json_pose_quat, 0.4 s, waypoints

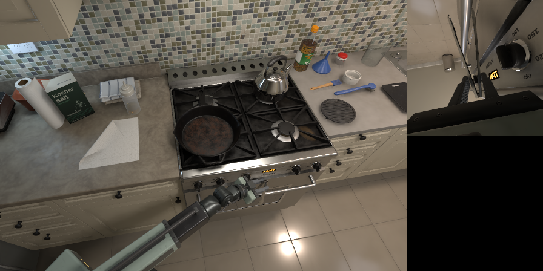R 852 -306 846, 78 -41 -47, 48 88 3, 29. Camera 325 -352 1857, 48 35 -80, 58 -82 -1
{"arm": {"position": [0.852, -0.306, 0.846], "rotation": [0.503, 0.220, 0.828, -0.113], "gripper": 0.029}}

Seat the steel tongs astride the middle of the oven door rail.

{"arm": {"position": [0.852, -0.305, 0.801], "rotation": [0.511, 0.219, 0.824, -0.114], "gripper": 0.028}}
